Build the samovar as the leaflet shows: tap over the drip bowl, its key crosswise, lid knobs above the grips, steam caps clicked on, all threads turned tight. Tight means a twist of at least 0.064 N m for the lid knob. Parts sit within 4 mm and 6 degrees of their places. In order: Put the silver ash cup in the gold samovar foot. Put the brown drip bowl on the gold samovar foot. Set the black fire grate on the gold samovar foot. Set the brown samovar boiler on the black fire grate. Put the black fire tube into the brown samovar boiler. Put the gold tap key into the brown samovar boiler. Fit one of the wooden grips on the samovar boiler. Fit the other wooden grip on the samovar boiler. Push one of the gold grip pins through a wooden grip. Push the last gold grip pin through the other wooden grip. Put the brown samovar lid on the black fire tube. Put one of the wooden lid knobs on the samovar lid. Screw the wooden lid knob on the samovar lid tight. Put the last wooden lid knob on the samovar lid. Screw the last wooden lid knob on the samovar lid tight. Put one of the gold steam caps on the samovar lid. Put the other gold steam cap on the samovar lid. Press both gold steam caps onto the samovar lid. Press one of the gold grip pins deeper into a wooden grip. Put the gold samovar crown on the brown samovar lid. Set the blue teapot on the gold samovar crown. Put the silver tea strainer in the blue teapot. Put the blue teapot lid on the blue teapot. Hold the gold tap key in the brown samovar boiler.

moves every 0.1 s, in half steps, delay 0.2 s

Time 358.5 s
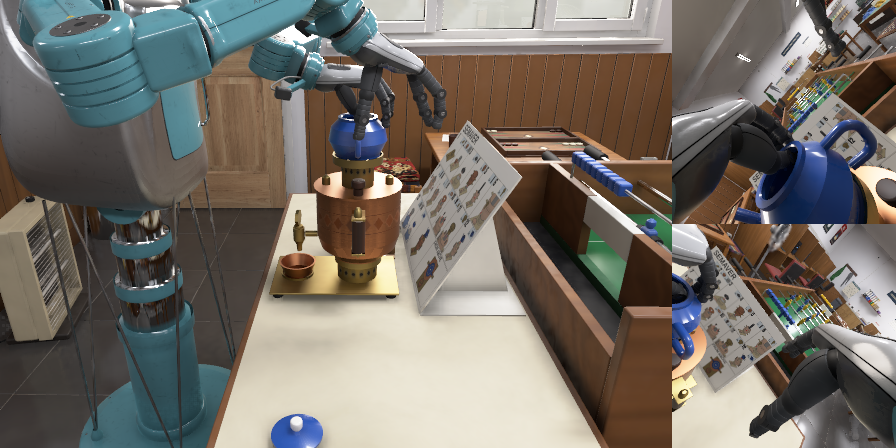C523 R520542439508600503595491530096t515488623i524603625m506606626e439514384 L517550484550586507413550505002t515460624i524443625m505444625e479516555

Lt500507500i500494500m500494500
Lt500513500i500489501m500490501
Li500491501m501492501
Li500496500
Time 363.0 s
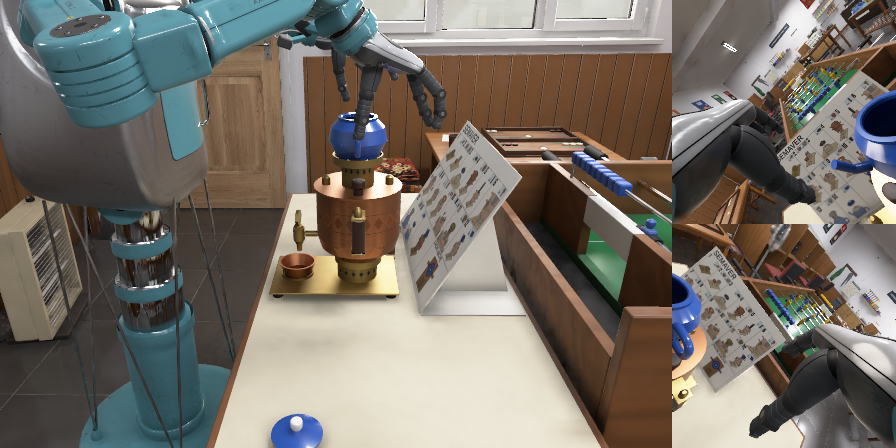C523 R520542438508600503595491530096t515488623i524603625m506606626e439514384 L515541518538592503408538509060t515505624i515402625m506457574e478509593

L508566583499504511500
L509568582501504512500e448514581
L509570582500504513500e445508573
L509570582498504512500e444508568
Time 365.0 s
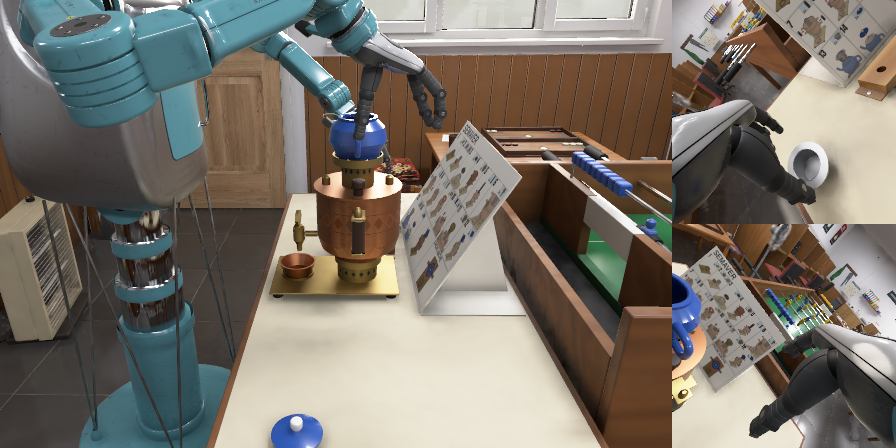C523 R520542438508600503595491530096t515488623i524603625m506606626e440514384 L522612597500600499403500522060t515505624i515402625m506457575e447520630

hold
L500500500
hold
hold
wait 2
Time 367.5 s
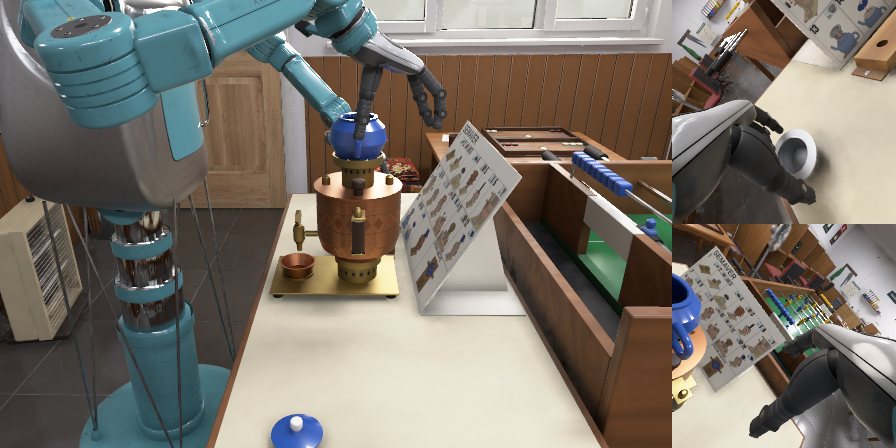C523 R520542439508600503595491530096t515488623i524603625m506606626e440515384 L523621598500600500402500521060t515505624i515402625m506457575e450525626

L500502500
hold
hold
Lt500496500i500504500
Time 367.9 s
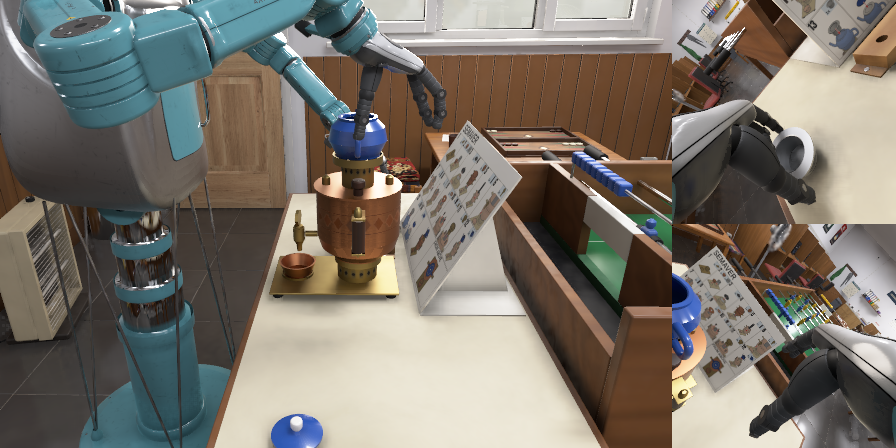C523 R520542438508600503595491530096t515488623i524603625m506606626e440515384 L523622598500600500402500521060t515505624i515402625m506457575e450526626

Lt500491500i500506500
Lt500493500i500506500
Lt500495500i500506500
Lt500499500i500502500
Lt500496500i500504500m500500498
Lm500500497
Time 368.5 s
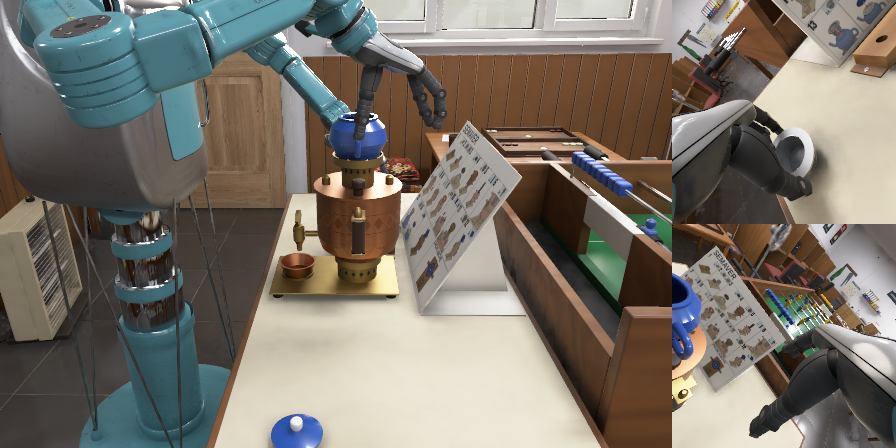C523 R520542438508600503595491530096t515488623i524603625m506606626e440515384 L523622598500600500402500520049t515497624i515410625m506457575e450526626

L500494500t500495500i500504500m500500497
L500488500m500500497
L500478500
L500468500
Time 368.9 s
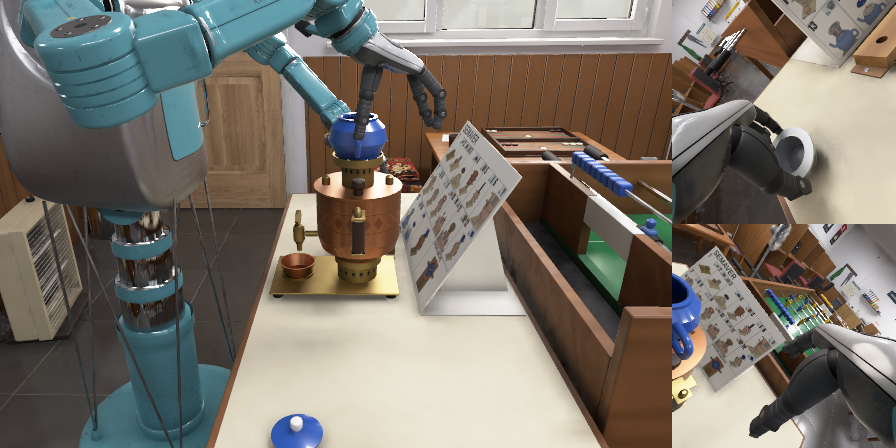C523 R520542438508600503595491530096t515488623i524603625m506606626e440515384 L523620598500600500402500521047t515496624i515410625m506457571e449525626

L500454500m500500499
L500450500
L500468500
hold
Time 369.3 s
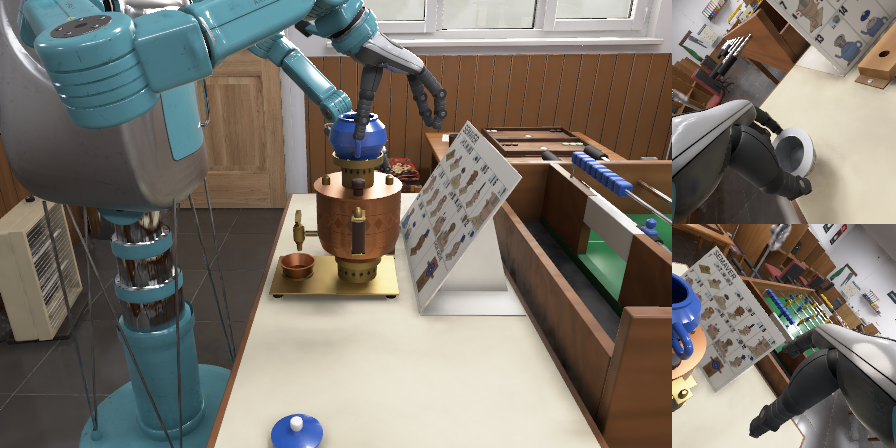C523 R520542438508600503595491530096t515488623i524603625m506606626e440515384 L523611598500600500402500520047t515496624i515410625m506457570e448520629

hold
hold
hold
L500498500
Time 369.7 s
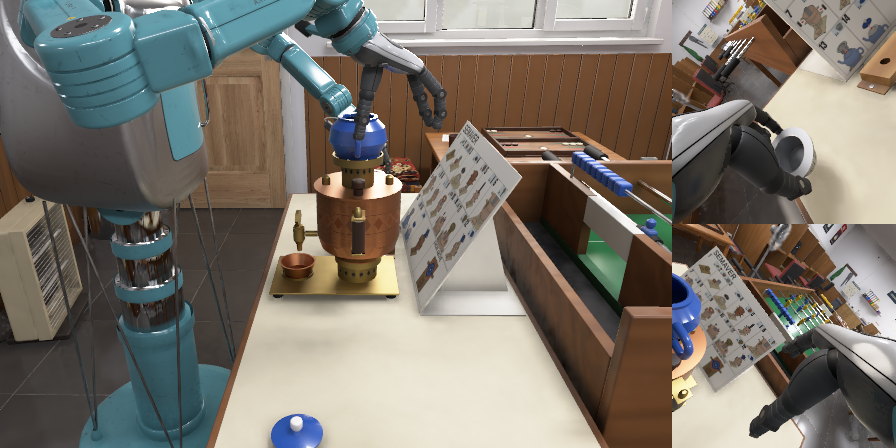C523 R520542438508600503595491530096t515488623i524603625m506606626e440515384 L523611598500600500402500520047t515496624i515410625m506457569e447519630

hold
hold
L498482483
L496462464
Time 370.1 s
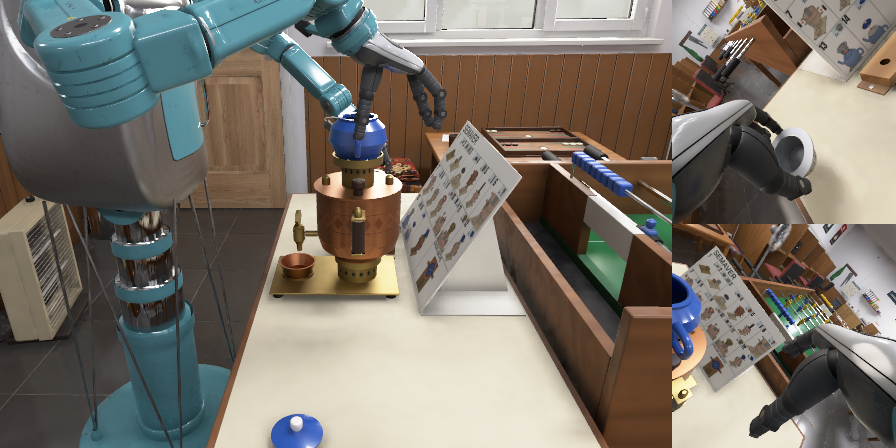C523 R520542438508600503595491530096t515488623i524603625m506606626e440515384 L523610598500600500402500521047t515496624i515410625m506457569e447519630

L493444449
L492434439e503476504
L491428432
L491426427
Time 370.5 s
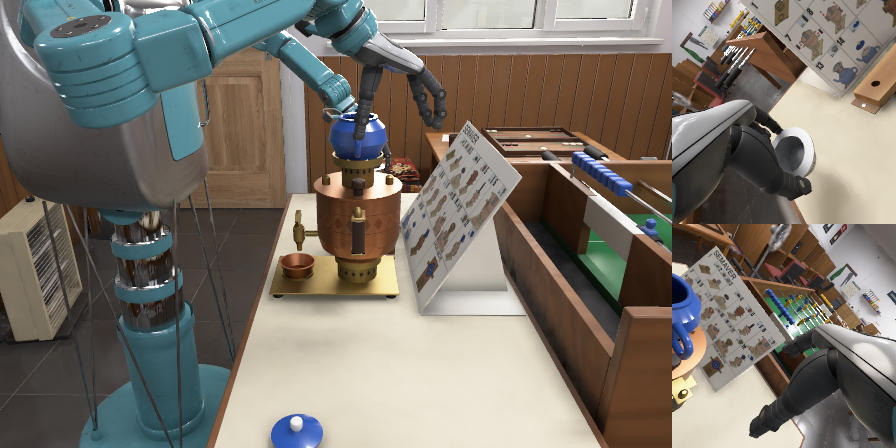C523 R520542439508600503595491530096t515488623i524603625m506606626e440515384 L521600588500600500402500520047t515496624i515410625m506457569e447516631

L489426426
L490426425
L490426425
L490428425501500503500
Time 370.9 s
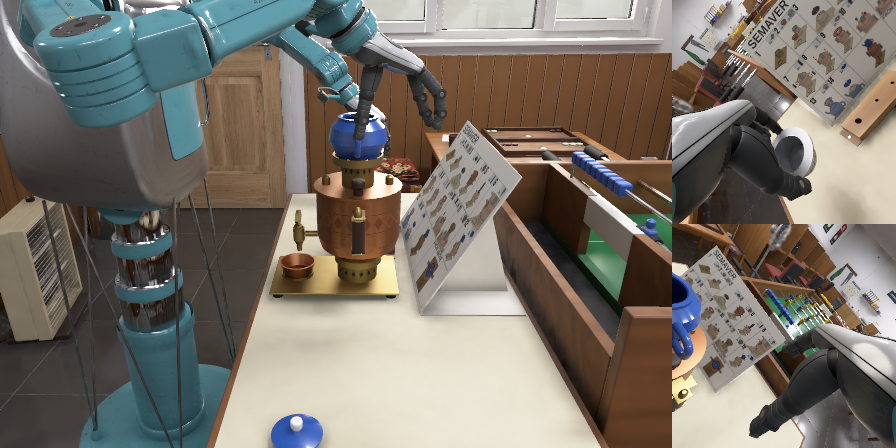C523 R520542438508600503595492530096t515488623i524603625m506606626e440515384 L519582571500600500402500521047t515496624i515410625m506457569e449512630

L490428425e539474473
L490428425e541472470
L490430425e545470463
L491430423
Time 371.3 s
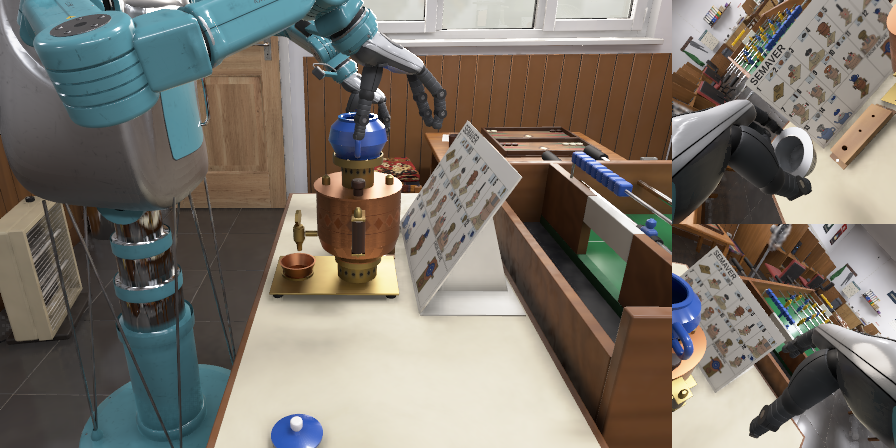C523 R520542438508600503595491530096t515488623i524603625m506606626e440514384 L516567555499600501402499520047t515496624i515410625m506457569e457507625

L489430422
L490430420
L489434419502500501500
L489434419
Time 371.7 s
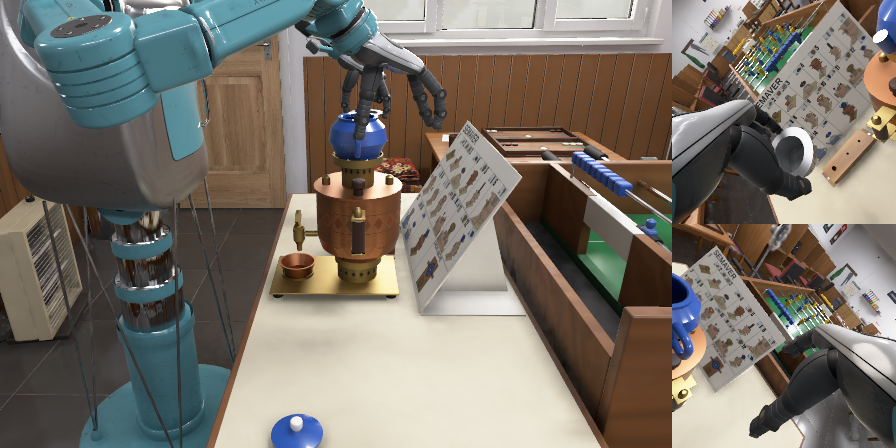C523 R520542439508600503595492530096t515488623i524603625m506606626e440515384 L514554540499600501402499521047t515496624i515410625m506457569e467501615

L489434417
L489436417e535456426
L489438417
L489440415
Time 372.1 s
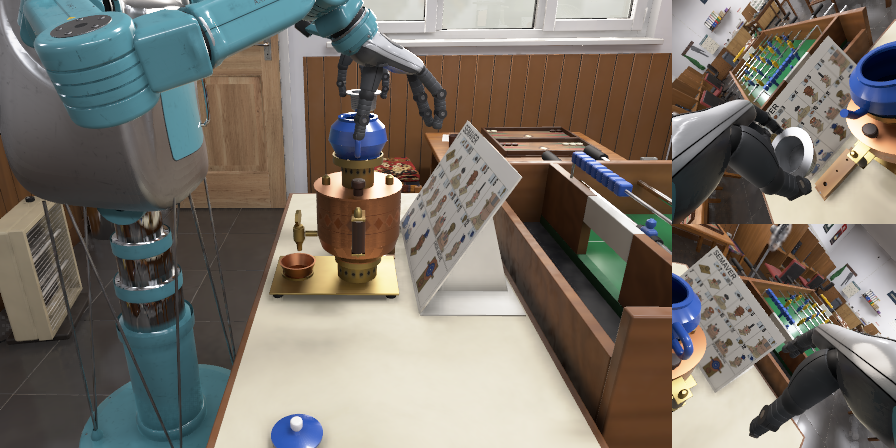C523 R520542439508600503595492530096t515488623i524603625m506606626e440515384 L512540523498600502402498520047t515496624i515410625m506457569e475494600

L488444412
L489448410
L488454408
Re502500501 L486464407e504470407
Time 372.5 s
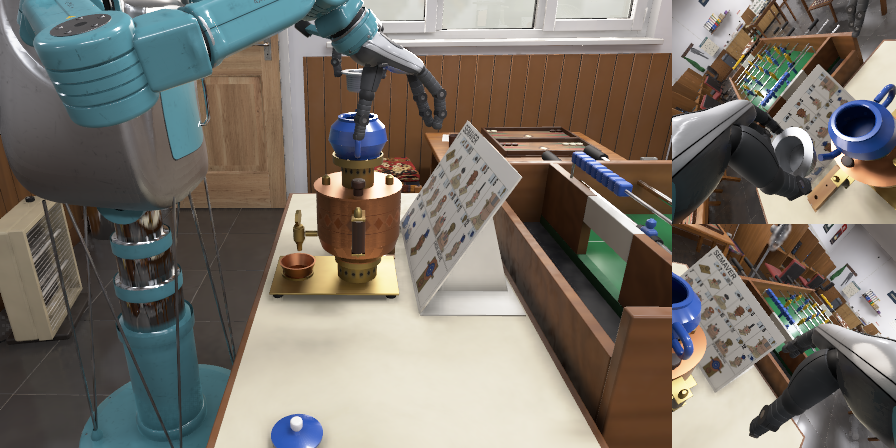C523 R520542438508600503595492530096t515488623i524603625m506606626e440514384 L509528505498600502402498520047t515496624i515410625m506457569e480486582

L487492414500500500500e501484417
L489522426e500502428
L494544456
L499550486
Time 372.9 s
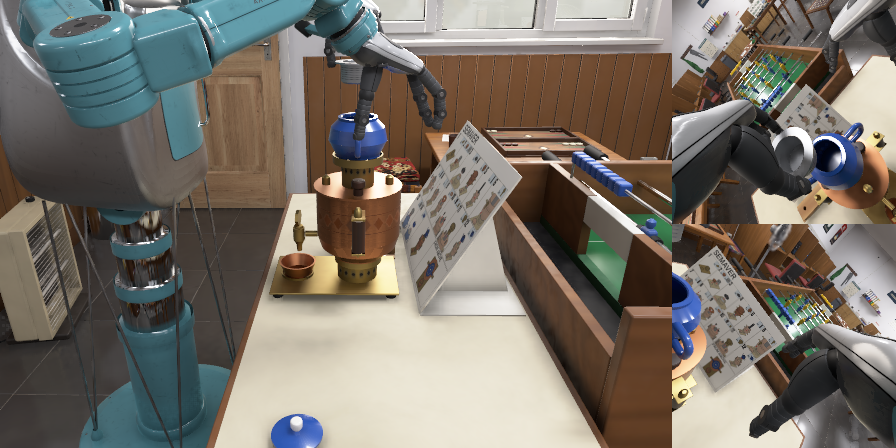C523 R520542438508600503595492530096t515488623i524603625m506606626e440514384 L506526487498600502402497520047t515496624i515410625m506457569e480483564

L500534500
L502512501
L500502500
hold
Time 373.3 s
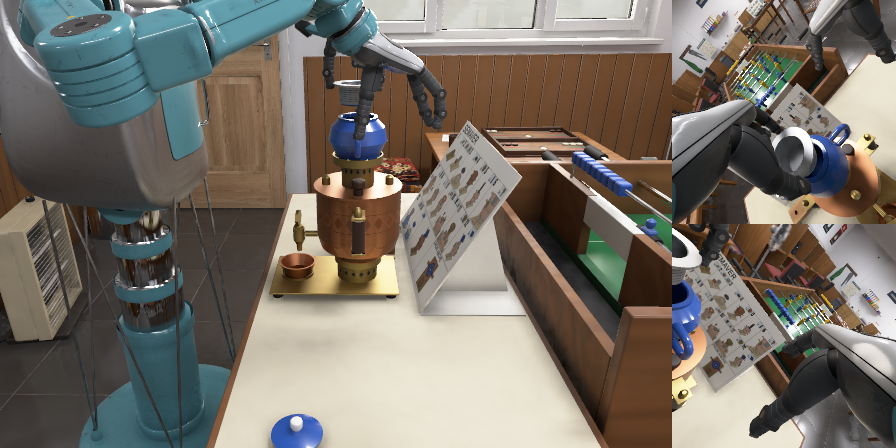C523 R520542439508600503595491530096t515488623i524603625m506606626e440514384 L506533485498600502402498520047t515496624i515410625m506457569e481487563

hold
hold
hold
hold
hold
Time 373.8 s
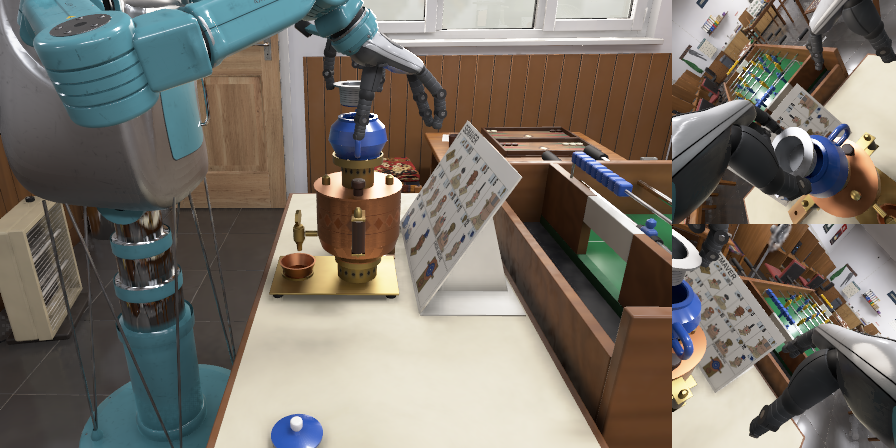C523 R520542438508600503595491530096t515488623i524603625m506606626e439514384 L506533485498600502402498520047t515496624i515410625m506457569e481487563

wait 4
L505508498
L508516498497500501500
L507518499
L504516502
L500518500
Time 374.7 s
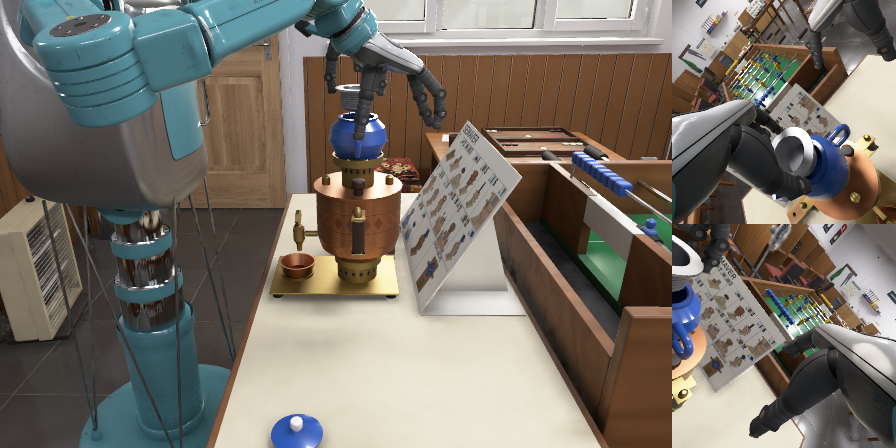C523 R520542438508600503595491530096t515488623i524603625m506606626e439514384 L507535484497600501402497520047t515496624i515410625m506457569e481489563

L498520499
L498522499
L500522500
L500524500
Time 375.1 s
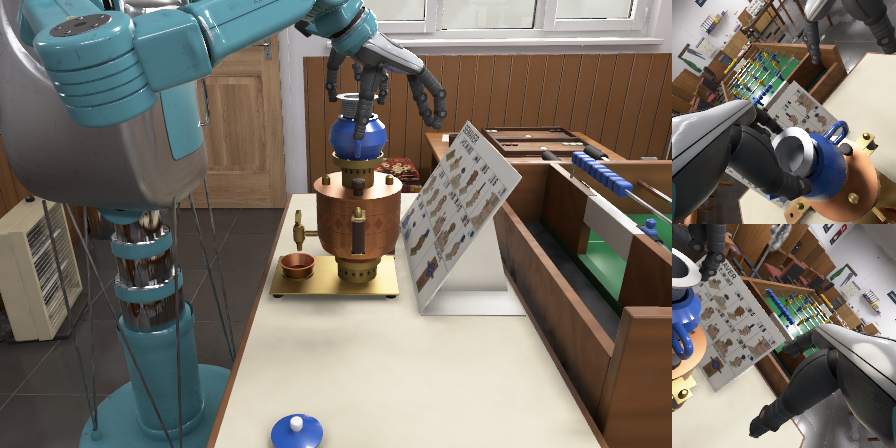C523 R520542438508600503595491530096t515488623i524603625m506606626e439514384 L507540484497600501402497520047t515496624i515410625m506457569e482491563

L500522500
L500520500
L500516500
L500512500
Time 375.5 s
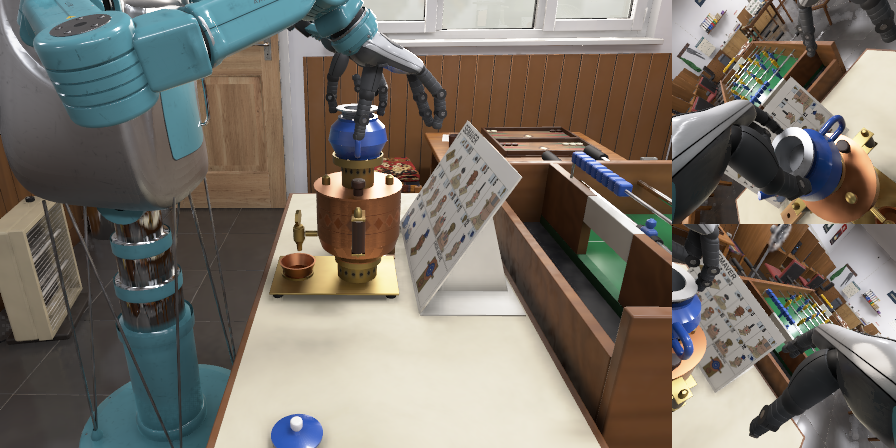C523 R520542438508600503595491530096t515488623i524603625m506606626e439514384 L507544484497600501402497520047t515496624i515410625m506457569e482494563

L500508500
hold
hold
hold
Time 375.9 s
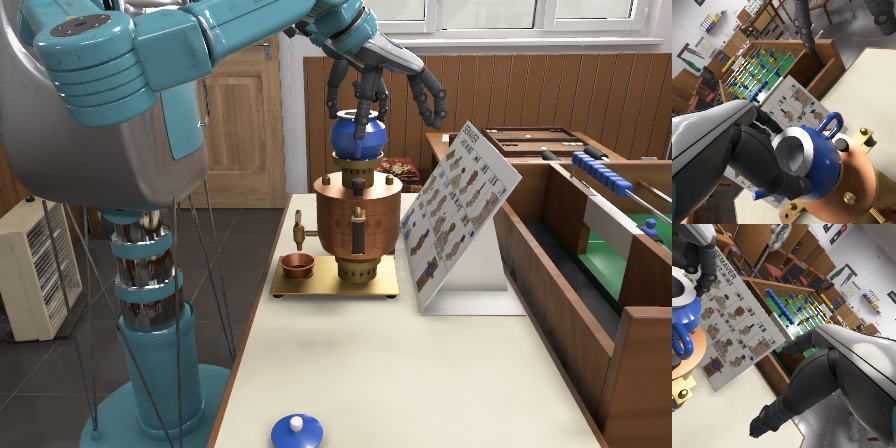C523 R520542438508600503595491530096t515488623i524603625m506606626e439514384 L507546484498600501402497520047t515496624i515410625m506457569e482495563

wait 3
R491514486t500506502i500499500m500499500 Lt499497500
R483530473500498500500t500512501i500494500m500493499 Lt499499500i500502500
R472546458499496502500t500515501i500490500m500488500 Lt500501500i500499500
R468554449499496502500t500511500m500488500 L498496499
R463562442500496500500t500510499i500491499m500488500 L500478500t501502500i500498500
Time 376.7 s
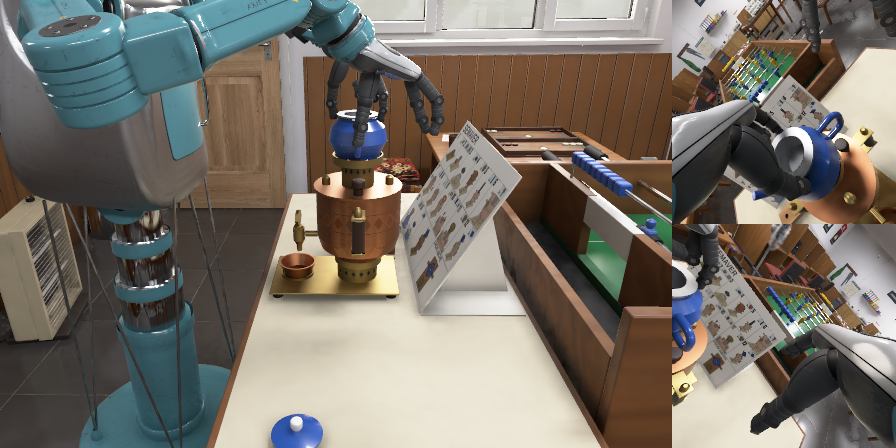C523 R518546435508600503595492531088t515496625i523597626m506602625e433515381 L507546484498600501402497520048t515496624i515410625m506457569e482495563

R459566440500494500500t500512500i500490500m500488500 L501456503501502498500t500503500i500498500e497470505
R460566438500494500500t500513500i500489500m500488500 L499440520499506497500t500505500i500495500e497462523
R460566438500496500500t500512500i500488500m500488500 L495438543498510495500t500507500i500493500m500500502
R460568438499496502500t500510500i500489500m500488500 L495462574498510495500m500500504
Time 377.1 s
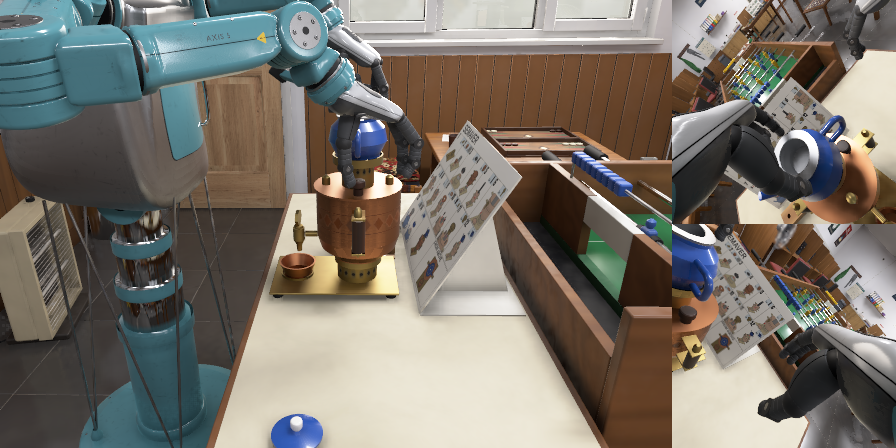C523 R510559423508600503594492534060t515511624i523585626m506586625e419512376 L507540485498600501402498522052t515499624i515407625m506457569e482490565

R460566438499494502500t501500500i500499500m500499500 L492486596498510495500
R459566437500494500500t501509498i500495499m500495499 L493490603498512495500
R459564437500496500500t500501500i500496500m500496500 L493480603498512495500m500500501e470496613
R458562435499496502500t500503500 L492472600498512495500i500501500e460494610
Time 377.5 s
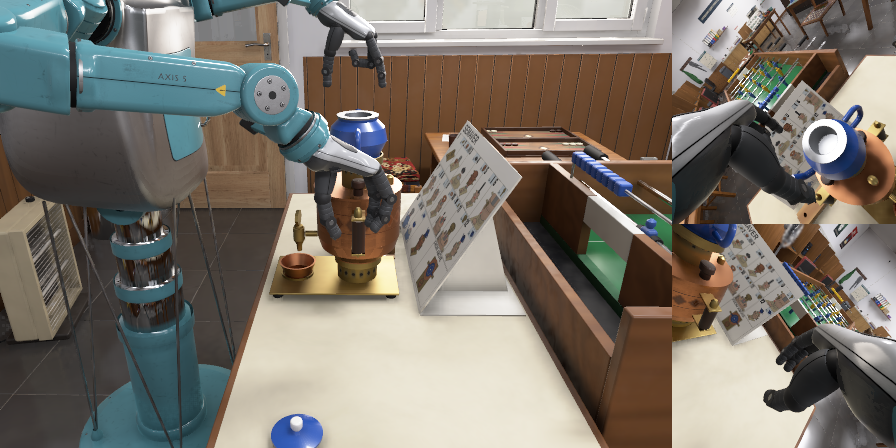C523 R501573409507600503592492538041t515520624i523576626m506576625e410508373 L506533501503600499404503529061t515505624i515401625m506457573e479489586

R457560432499494502500t500503500i500498500m500498500 L493468594497510496500e454496600
R455556431500494500500t501515497i500493498m500494498 L495472579499508497500e455498585
R455556431500494500500t500501500i500498500m500499500e489496499 L497478562499508497500e463498562
R455558431499494502500t499495501i500501501 L498488533
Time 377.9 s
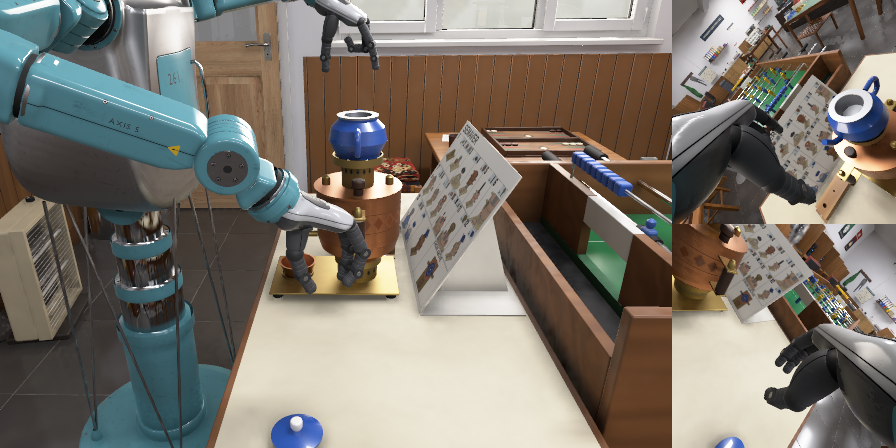C523 R491588394507600503591493542027t516528623i523569625m506570625e405505373 L505526523508600496408508537061t515505624i515402625m506457574e470488607

R460562436499494502500
R470572455500494500500 L500502500
R481576472
R492570489500496500500
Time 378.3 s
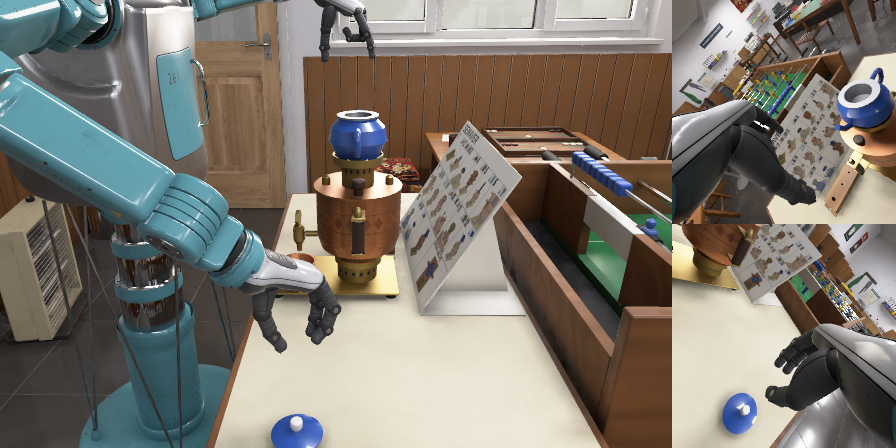C523 R483599382506600503589494545031t515524624i523570626m506570625e406509373 L504525528508600496409509539061t515505624i515402625m506457574e467488612

R497556496
R500532500
hold
hold
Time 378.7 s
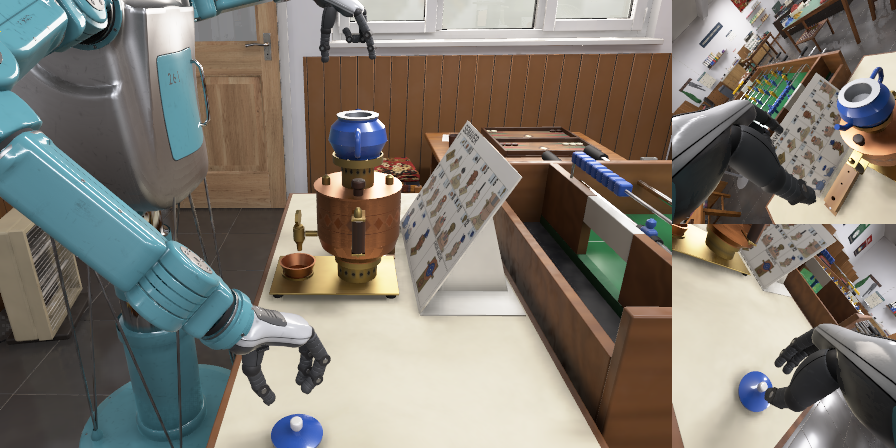C523 R481612379505600504588493547032t515523624i523570626m506570625e409517375 L505525528508600496408509539061t515505624i515402625m506457574e467488612

hold
R510506498498500499500
R520516497
R516524499
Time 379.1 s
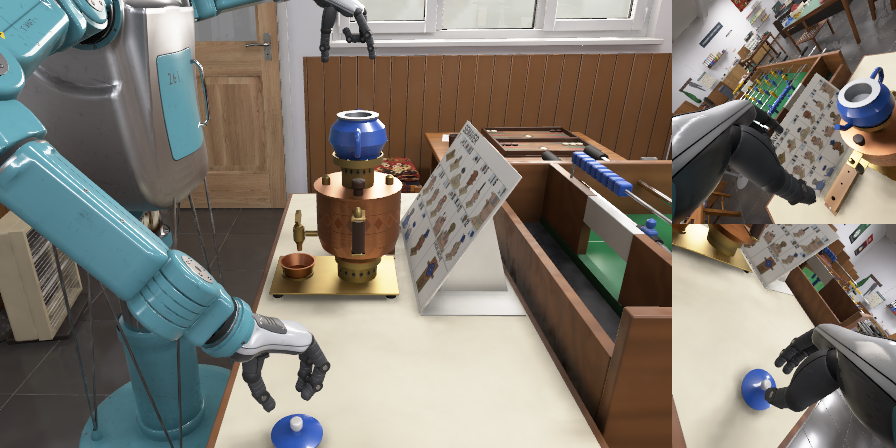C523 R482614379506600503588493547032t515523624i523570626m506570625e409518375 L505525528508600496408509539061t515505624i515402625m506457574e467488612

R504526500
R498530499498500499500e500532509
R500530500e496536512
R499526502e497530510
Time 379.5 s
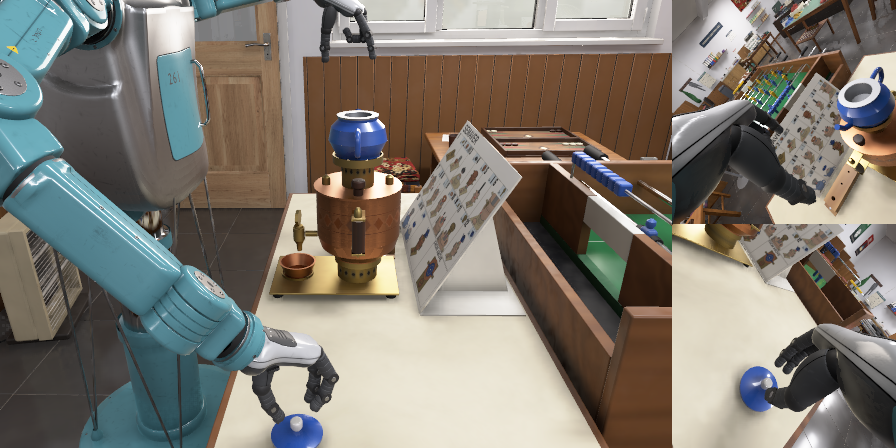C523 R484619379506600503588493547032t515523624i523570626m506570625e411524377 L505525528508600496408509539061t515505624i515402625m506457574e467488612

R500518500
R500510500
R500506500
hold
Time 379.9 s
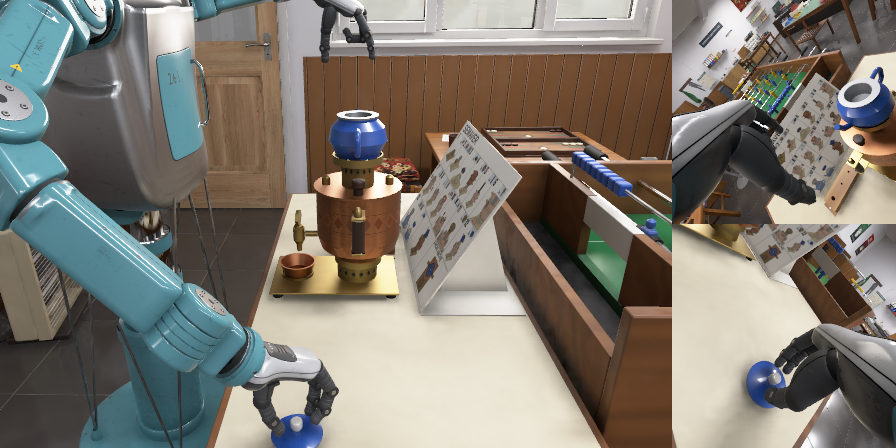C523 R484623379506600503588493547032t515523624i523570626m506570625e411528378 L505525527508600496408509539061t515505624i515402625m506457574e467488612

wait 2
Rt500506500i500493499m500495500
Rt500512500i500487499m500489500
Rt500512500i500489500m500488500
Rt501506499i500497500m500497499
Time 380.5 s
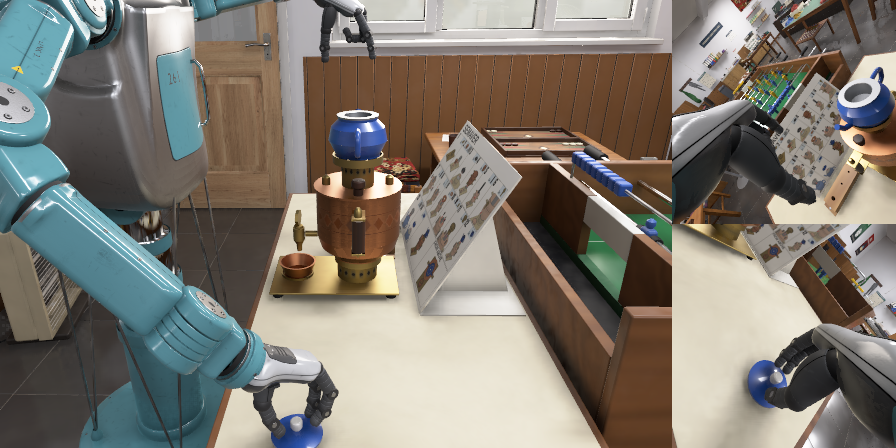C523 R484623379506600503588493547026t515526624i523566625m506567625e411529378 L505525528508600496408509539061t515505624i515402625m506457574e467488612

Rt502515495i499493498m500494497
Ri499493497
R500498500t501507498i499494498m500497499
R500492500t501509497i499492497m500497499
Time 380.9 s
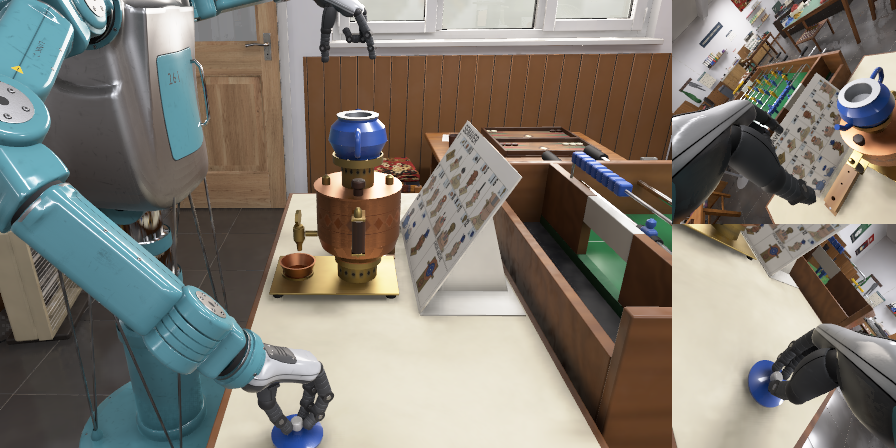C523 R484623379506600502588493547008t515536623i524560625m506558624e411529378 L505525527508600496408509539061t515505624i515402625m506457574e467488612

R500484500t501511496i498491497m500496498e490494497
R500474500t502512496e488486493
R500462500m499495498
R502448501
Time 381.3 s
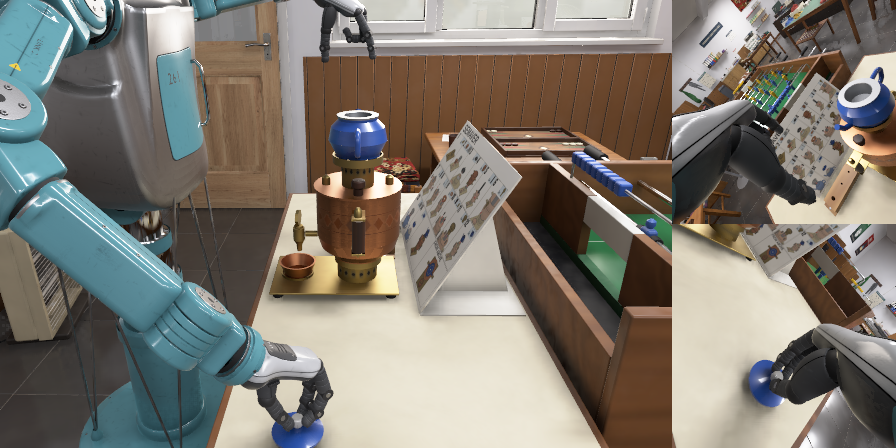C523 R484621379506600503588493547007t515536623i524559625m507558624e409527378 L505525527508600496408509539061t515505624i515402625m506457574e467488612

R500456500
R500478500
Rt502511496m500497499
Rt502511497
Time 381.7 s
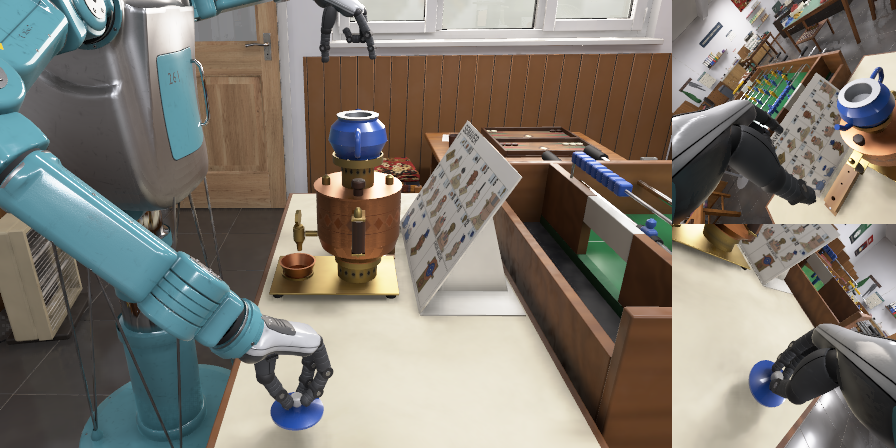C523 R484612379506600502588493547007t515536623i523559625m506557624e408520375 L505525528508600496408509539061t515505624i515402625m506457574e467488612

hold
R502490508t502510497
R504472522
R509454539i499492498
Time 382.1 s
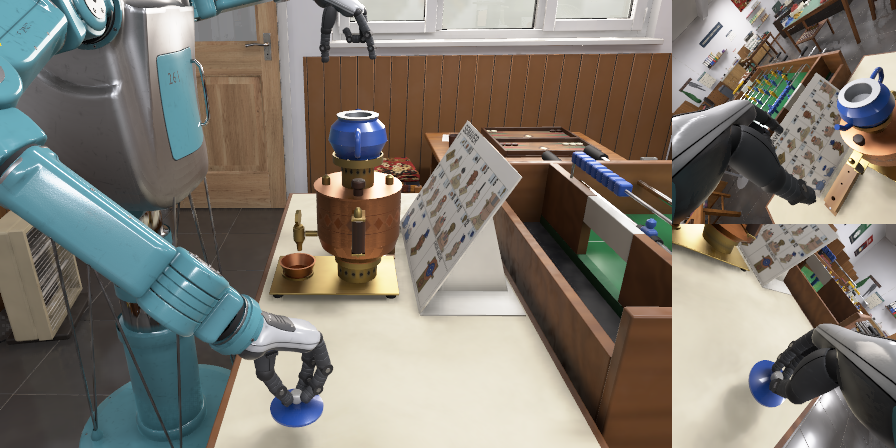C523 R484612379506600503588493547007t515536624i523559625m506557624e408519375 L505525527508600496408509539061t515505624i515402625m506457574e467488612

R511440551502500501500t502509497i499493498m500498499
R514432559t502510497i499492497m500497499
R515426565t502511497
R516424567502500501500t502513496i498490497m500495499
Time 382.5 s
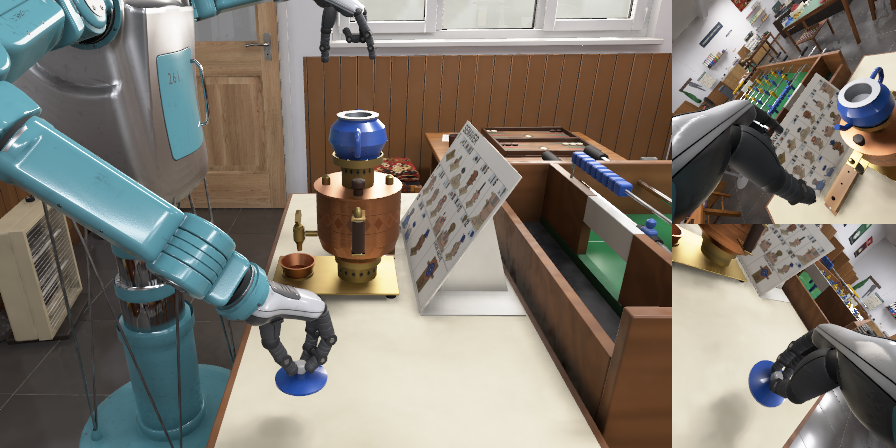C523 R486600390506600503588493547007t515536624i524559625m506557624e406511373 L505525528508600496408509539061t515505624i515402625m506457574e467488612

R516426567i498491497
R518426568t502512496m500496498
R517426570502500501500t502510496i498493497m500497498
R515428569t502509498i499493498m500498499
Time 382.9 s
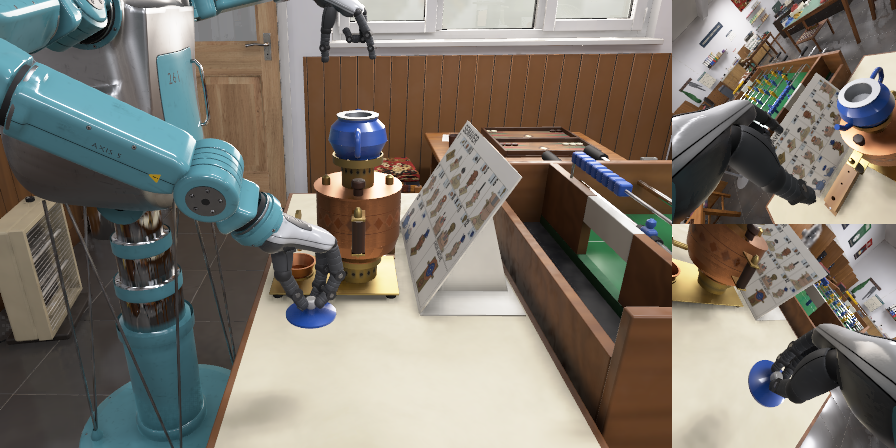C523 R489586402506600503588494547006t515536624i524558625m506556624e405505373 L505525528508600496408509539061t515505624i515402625m506457574e467488612

R515428569t502508498
R517428570502500501500t502509497
R518430573
R518430573502500501500t501506498i498495498m500499499
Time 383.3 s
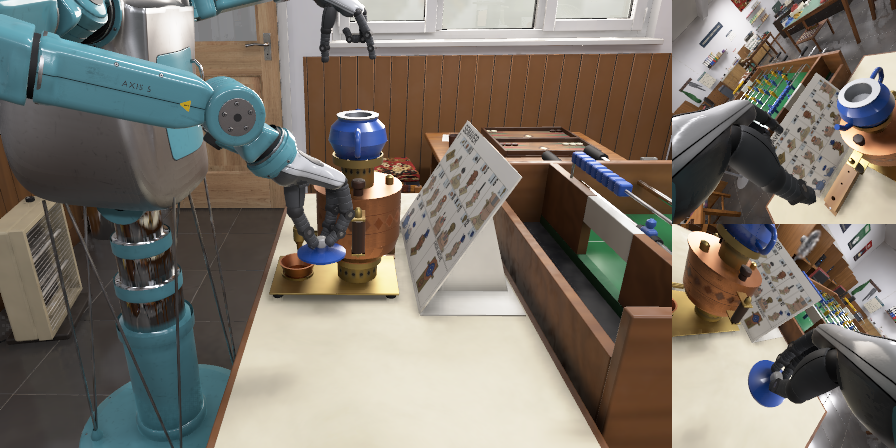C523 R493569419505600504588494547007t515536624i525558626m506557624e407506373 L505525527508600496408509539061t515505624i515402625m506457574e467488612

R516430572t501504499
R516432572
R517434575502500501500t501506499m500499500
R519434576t502507498
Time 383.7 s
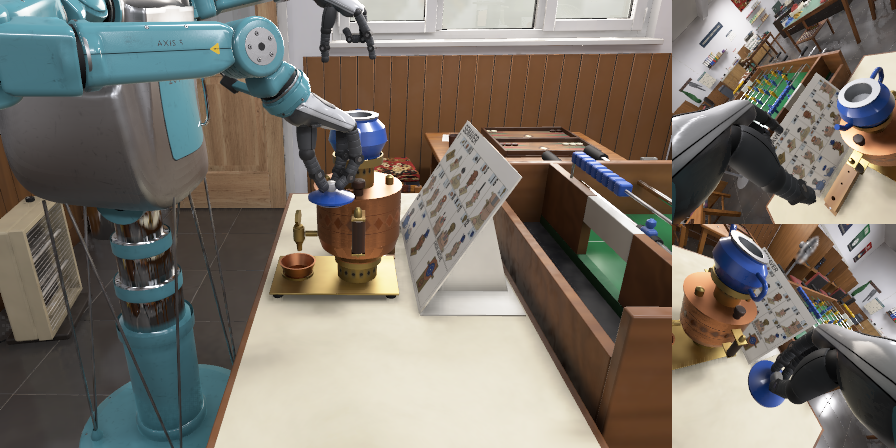C523 R497554434505600504588494547008t514535624i524558625m506557624e417513375 L505525527508600496408509539061t515505624i515402625m506457574e467488612

R518434577e586520534
R518436577
R519440580502500501500t501506498
R519442580
